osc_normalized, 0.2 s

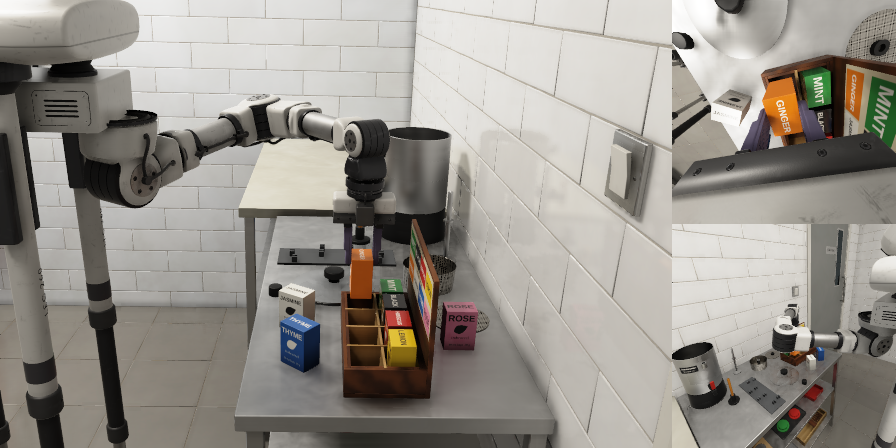R 672 -17 142, 0 1 -100, 100 -1 0, 39. Base. Camera 590 -1136 607, 3 94 -34, 100 -2 2

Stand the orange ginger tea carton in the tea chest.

[0.000, 0.001, -0.143, -0.013, -0.002, -0.013, 0.34, 0.000, 0.000, 0.000]
